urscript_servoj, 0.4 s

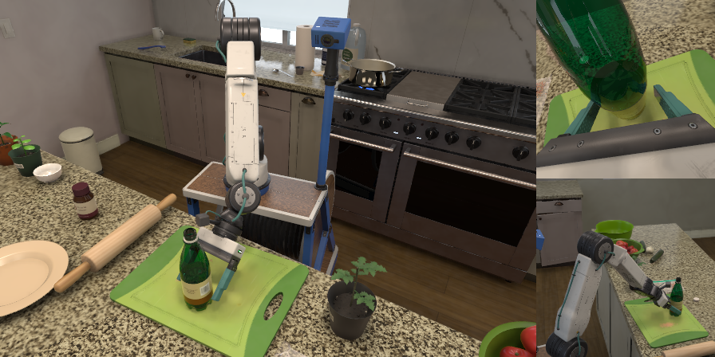R joints -24 18 122 -101 27 -53, 844 128 59, 76 -15 -63, -20 -98 0, 94. Camera 1340 489 716, -79 -31 -53, -37 93 0
servoj([-0.4133, 0.3138, 2.1329, -1.7669, 0.4748, -0.9315])
rq_move(36)

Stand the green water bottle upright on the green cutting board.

servoj([-0.4824, 0.1687, 2.2135, -1.5868, 0.5134, -1.0776])
